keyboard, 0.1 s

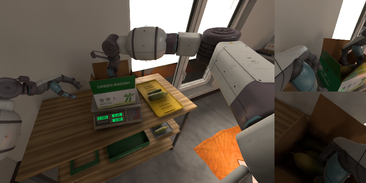R -145 409 553, 11 90 -42, -23 44 87, 36, tips 21 28 153, 30 84 154, 6 84 155. L -346 382 470, 70 70 14, 8 11 -99, 57, tips 21 -19 153, 30 -96 155, 6 -96 154. Base. Head -24 39. Camera 652, 0 63 77, 100 0 0

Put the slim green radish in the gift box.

R> f2 x15
